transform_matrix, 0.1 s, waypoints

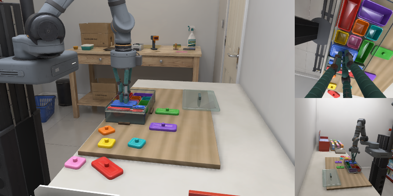R 381 81 78, -1 0 -100, 48 88 0, 11. Base. Camera 644 -830 409, -17 93 -33, 98 18 0
matrix: -0.879 0.477 -0.006 0.381 0.477 0.879 0.001 0.081 0.005 -0.002 -1.000 0.078; gripper: 0.011
base: 0.000 0.000 0.000

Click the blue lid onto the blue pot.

matrix: -0.879 0.477 -0.005 0.380 0.477 0.879 0.001 0.081 0.005 -0.001 -1.000 0.076; gripper: 0.000
